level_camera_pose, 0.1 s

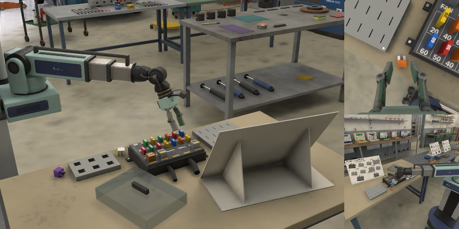R 10 755 1520, 36 90 -24, -55 0 -83, 42. Base. Camera 812, -1 42 91, 100 2 0
R503689630536590476445500417042 B500500500

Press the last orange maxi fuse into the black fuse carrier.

R503689630536590476445500416042
